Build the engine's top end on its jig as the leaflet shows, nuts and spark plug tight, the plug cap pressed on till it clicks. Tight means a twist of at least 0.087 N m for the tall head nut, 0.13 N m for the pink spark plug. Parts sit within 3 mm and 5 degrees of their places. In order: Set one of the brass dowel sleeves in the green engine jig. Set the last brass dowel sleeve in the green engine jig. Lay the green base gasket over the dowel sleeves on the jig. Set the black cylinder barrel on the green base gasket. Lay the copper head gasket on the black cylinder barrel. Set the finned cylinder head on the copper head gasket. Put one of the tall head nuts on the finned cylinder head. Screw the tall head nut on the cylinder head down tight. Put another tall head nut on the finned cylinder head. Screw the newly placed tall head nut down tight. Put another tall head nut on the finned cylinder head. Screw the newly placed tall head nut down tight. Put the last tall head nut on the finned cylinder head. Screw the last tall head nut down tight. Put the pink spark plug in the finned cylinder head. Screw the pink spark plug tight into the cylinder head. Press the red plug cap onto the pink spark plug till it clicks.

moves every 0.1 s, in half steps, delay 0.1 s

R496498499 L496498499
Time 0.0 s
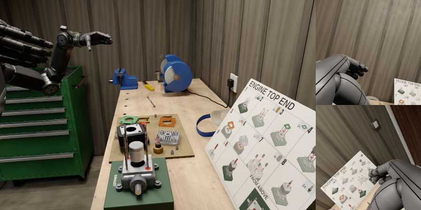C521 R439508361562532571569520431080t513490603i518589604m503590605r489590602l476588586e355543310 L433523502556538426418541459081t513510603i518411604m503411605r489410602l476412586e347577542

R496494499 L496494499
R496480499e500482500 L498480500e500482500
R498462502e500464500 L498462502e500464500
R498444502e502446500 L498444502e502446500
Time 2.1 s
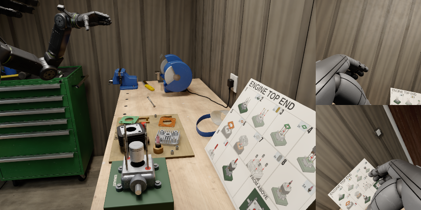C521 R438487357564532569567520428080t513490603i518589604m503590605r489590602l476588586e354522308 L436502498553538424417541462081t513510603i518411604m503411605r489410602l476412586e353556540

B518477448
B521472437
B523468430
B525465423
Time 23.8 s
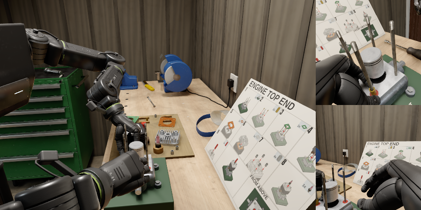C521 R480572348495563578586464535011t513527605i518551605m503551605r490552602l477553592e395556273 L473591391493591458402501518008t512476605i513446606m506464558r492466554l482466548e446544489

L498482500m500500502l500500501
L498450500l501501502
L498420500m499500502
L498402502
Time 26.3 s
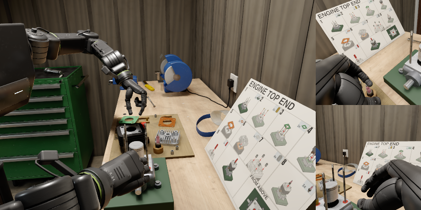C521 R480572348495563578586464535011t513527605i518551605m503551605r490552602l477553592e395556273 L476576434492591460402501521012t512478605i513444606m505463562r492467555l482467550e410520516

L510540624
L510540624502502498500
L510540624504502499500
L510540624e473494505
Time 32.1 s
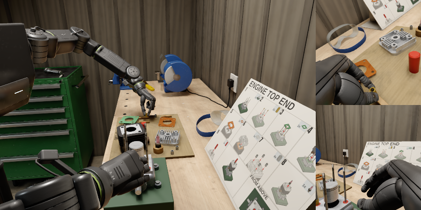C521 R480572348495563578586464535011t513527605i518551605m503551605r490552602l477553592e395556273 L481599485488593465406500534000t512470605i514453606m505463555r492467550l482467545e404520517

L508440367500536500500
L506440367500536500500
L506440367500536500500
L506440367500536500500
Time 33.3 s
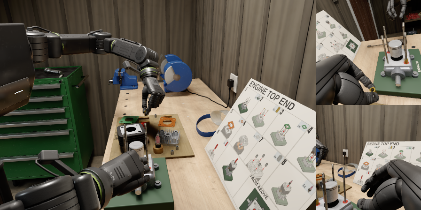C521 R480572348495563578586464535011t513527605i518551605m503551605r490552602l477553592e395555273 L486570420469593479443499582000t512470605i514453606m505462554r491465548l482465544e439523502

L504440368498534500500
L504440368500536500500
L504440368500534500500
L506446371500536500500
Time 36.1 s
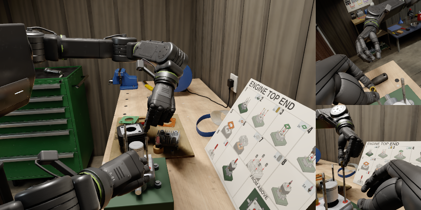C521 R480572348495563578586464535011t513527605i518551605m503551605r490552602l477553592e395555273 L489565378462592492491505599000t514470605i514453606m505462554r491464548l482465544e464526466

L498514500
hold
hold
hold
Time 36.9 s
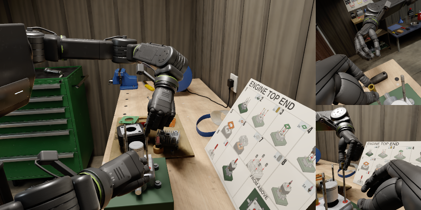C521 R480572347495563578586464535011t513527605i518551605m503551605r490552602l477553592e395555273 L489567377462592492491505599000t513470605i514453606m505462554r491464548l482465544e464527466

L497482504
L500482502
L500486502
hold
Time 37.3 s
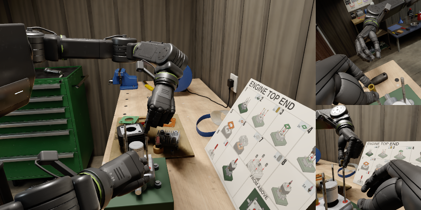C521 R480572347495563578586464535011t513527605i518551605m503551605r490552602l477553592e395555273 L489564378462592492491505599000t513470605i514453606m505462554r491464548l482465544e464526466

hold
hold
hold
L496502501
L496506501502500500500
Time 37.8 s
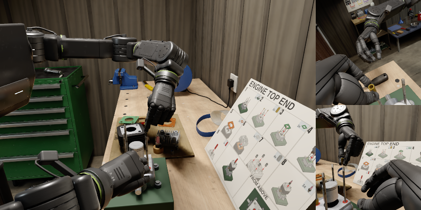C521 R480572347495563578586464535011t513527605i518551605m503551605r490552602l477553592e395556273 L489564377462592492491505599000t513470605i514453606m505462554r491464548l482465544e464526466

L496510499
L496512499
L496512499
L496512501
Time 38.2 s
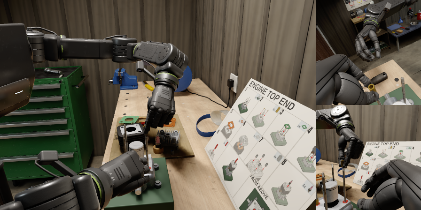C521 R480572347495563578586464535011t513527605i518551605m503551605r490552602l477553592e395556273 L489566377461592493491504600000t513470605i514453606m505462554r491464548l482465544e464527465

L498510502
L497510504
L498510502
L498510502
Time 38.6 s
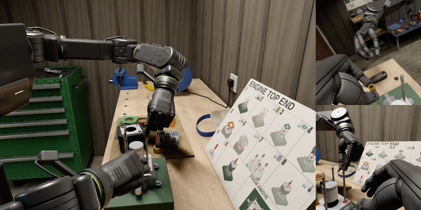C521 R480572347495563578586464535011t513527605i518551605m503551605r490552602l477553592e395555273 L488568377461592493491504600000t513470605i514453606m505462554r491464548l482465544e464528465

L498508502t500491497i502511496
hold
hold
hold
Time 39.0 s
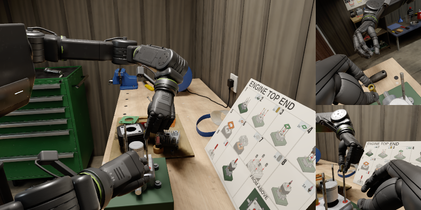C521 R480572347495563578586464535011t513527605i518551605m503551605r490552602l477553592e395555273 L488569377461592493491504600000t513470605i514453606m505462554r491464548l482465544e464528465

L498518502
L498538502e499512496
L498556502502500500500
L498560502
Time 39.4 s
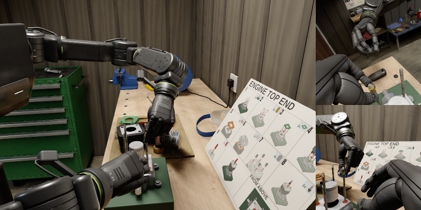C521 R480572347495563578586464535011t513527605i518551605m503551605r490552602l477553592e395555273 L488574377461592493491504600000t512470605i514453606m505462554r491464548l482465544e464530465

L497560504
L498560502502500498500
L498560502
L498558502
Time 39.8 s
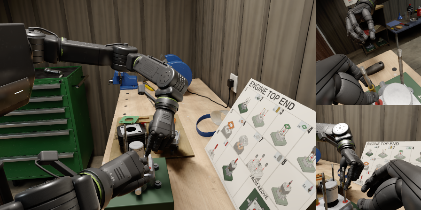C521 R480572347495563578586464535011t513527605i518551605m503551605r490552602l477553592e395555273 L489584377461592495491502600000t512470605i514453606m505462554r491464548l482465544e463535463

L497550504
L497538504
L498526502
L498514502t502491497
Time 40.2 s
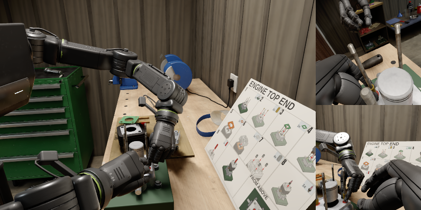C521 R480572347495563578586464535011t513527605i518551605m503551605r490552602l477553592e395555273 L488592377461592495491502600000t512470605i514453606m505462554r491464548l482465544e463539462

L498508502
hold
hold
L500500502
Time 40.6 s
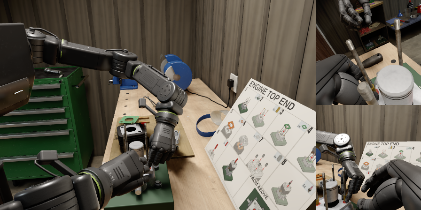C521 R480572348495563578586464535011t513527605i518551605m503551605r490552602l477553592e395555273 L489592377462592495491502600000t513469604i514453606m505462554r491464548l482465544e463539462

hold
hold
L498500502
L498498502
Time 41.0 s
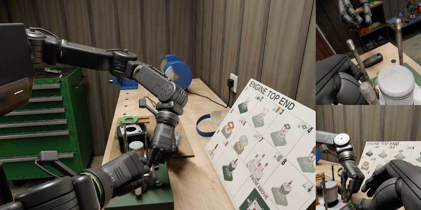C521 R480572347495562578586464535011t513527605i518551605m503551605r490552602l477553592e395555273 L489592377462592495491502600000t514470604i514453606m505462554r491464548l482465544e463539462

hold
hold
hold
Lt501492498
Lt500496499i500505498
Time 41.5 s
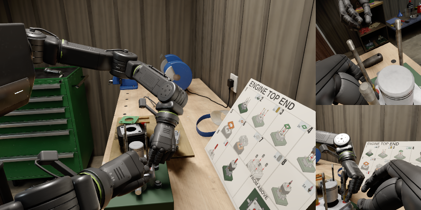C521 R480572347495563578586464535011t513527605i518551605m503551605r490552602l477553592e395555273 L489592377462592495491502600000t514470605i514453606m505462554r491464548l482465544e463539462

Lt500500499i500499500
Lt500501500
Lt500502500i500499500
Lt500502500i500498500
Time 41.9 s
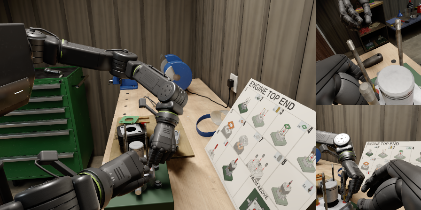C521 R480572347495563578586464535011t513527605i518551605m503551605r490552602l477553592e395555273 L489592377462592495491502600002t514471605i514451606m505462554r491464548l482465544e463539462

Lt500503500i500497500
Lt500507500i499493499m500501503r500501502l500501502
Lt500505500i499495499m500500504r500501504l501502503
Lt499504500m500501506r500501503l500501505
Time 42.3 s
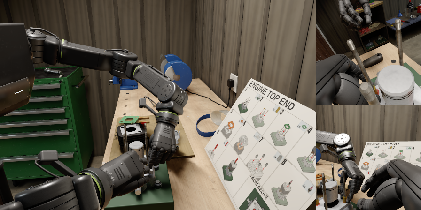C521 R480572347495563578586464535011t513527605i518551605m503551605r490552602l477553592e395555273 L489592377462592495491502600010t514477604i513445605m505463556r491465550l482466545e463539462

Li499500500
L498484502t499501500m500501503r500500502l500500503
L496462501m500500502
L496438501t500499500m500500502
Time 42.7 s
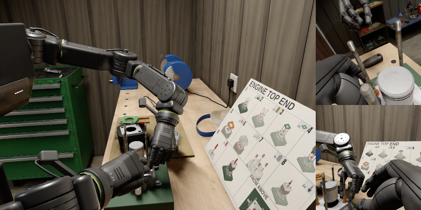C521 R480572347495563578586464535011t513527605i518551605m503551605r490552602l477553592e395555273 L489590377462592495491502600011t513478604i513445606m505464561r491466553l482467550e463538462

L494424501t500498500r500500502
L495418503
L498414502e507456505
L498414502r500501501
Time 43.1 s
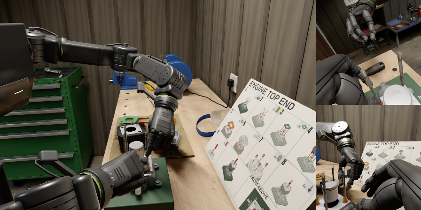C521 R480572347495562578586464535011t513527605i518551605m503551605r490552602l477553592e395555273 L488577377462592495491502600009t513476604i513445606m505464562r491466555l482467550e463532464

L498414500
L498424502
L498438502
L498460502
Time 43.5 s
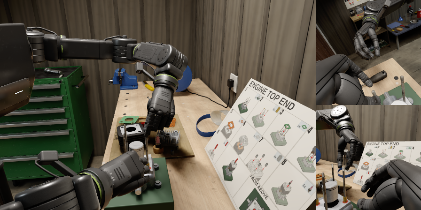C521 R480572347495562578586464535011t513527605i518551605m503551605r490552602l477553592e395555273 L488564377462592495491502600009t513476604i513445606m505464562r492467555l482467550e464526465

L498480502
L498492502
hold
hold
hold
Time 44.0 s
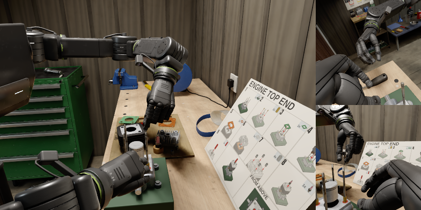C521 R480572347495563578586464535011t513527605i518551605m503551605r490552602l477553592e395555273 L488562377462592495491502600009t513476604i513445606m505464562r492467555l482467550e464525465

Lt500504501i500494501
Lt499515502i499483502
Lt500526501i500473500
Lt500528498i500474497
Lt501520496i501483496
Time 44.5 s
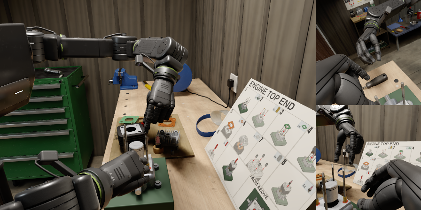C521 R480572347495563578586464535011t513527605i518551605m503551605r490552602l477553592e395555273 L488562377462592495491502600047t512500606i512418606m505464562r492467555l482467550e464525465

hold
Lt500504499
Li500498499
hold
